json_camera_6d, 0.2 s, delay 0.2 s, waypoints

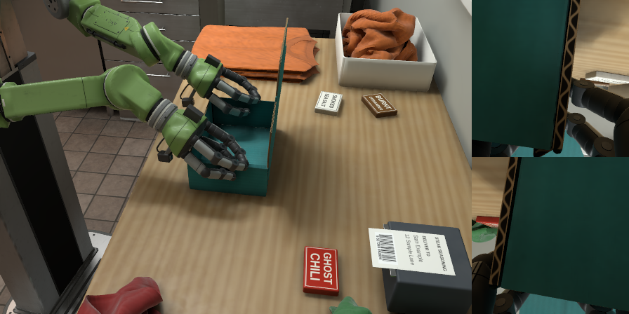R 0 21 847, 81 59 3, 32 -48 81, 4, tips 18 -3 144, 18 17 143, -18 3 147, -18 -6 149. L 33 -120 1026, 86 49 13, 18 -53 83, 5, tips 18 12 144, 18 -9 142, -18 -6 147, -18 6 145. Base. Camera 613, 0 -78 -63
{"right": {"position": [0.000, 0.021, 0.847], "rotation": [-0.491, 0.651, 0.579, 0.320, -0.483, 0.815], "gripper": 0.004, "thumb": [0.018, -0.003, 0.144], "index": [0.018, 0.017, 0.143], "middle": [-0.018, 0.003, 0.147], "ring": [-0.018, -0.006, 0.149]}, "left": {"position": [0.033, -0.120, 1.026], "rotation": [-0.478, 0.691, 0.543, 0.177, -0.530, 0.830], "gripper": 0.005, "thumb": [0.018, 0.012, 0.144], "index": [0.018, -0.009, 0.142], "middle": [-0.018, -0.006, 0.147], "ring": [-0.018, 0.006, 0.145]}, "base": [0.000, 0.000, 0.000]}

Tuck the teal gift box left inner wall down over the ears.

{"right": {"position": [-0.002, 0.028, 0.851], "rotation": [-0.506, 0.644, 0.574, 0.319, -0.478, 0.818], "gripper": 0.000, "thumb": [0.018, 0.010, 0.136], "index": [0.019, -0.002, 0.136], "middle": [-0.018, -0.028, 0.127], "ring": [-0.018, 0.028, 0.128]}, "left": {"position": [0.031, -0.116, 1.034], "rotation": [-0.509, 0.675, 0.534, 0.166, -0.531, 0.831], "gripper": 0.000, "thumb": [0.018, -0.008, 0.133], "index": [0.018, 0.019, 0.126], "middle": [-0.018, 0.031, 0.120], "ring": [-0.018, -0.026, 0.123]}, "base": [0.000, 0.000, 0.000]}
